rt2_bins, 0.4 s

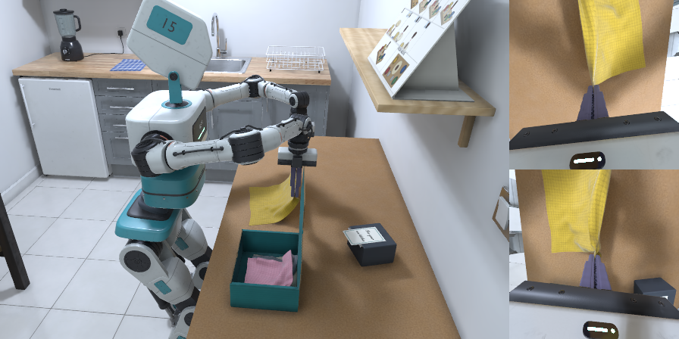R 481 -41 924, -1 0 -100, 100 0 -1, 3. L 480 207 925, -1 0 -100, -100 -1 1, 2. Base. Camera 464 -1293 1673, -9 88 -47, 99 10 0

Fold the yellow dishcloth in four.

0 151 128 114 128 128 128 255 151 128 114 128 128 128 255 128 128 128
